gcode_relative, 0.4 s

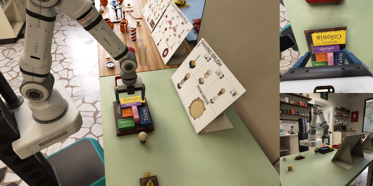R 403 -170 868, 0 0 -100, 92 -40 0, 110. Base. Camera 79 -739 1565, 39 59 -71, 83 -56 -1

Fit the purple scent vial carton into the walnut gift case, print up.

G91 G1 X-0.2 Y0.1 Z54.6
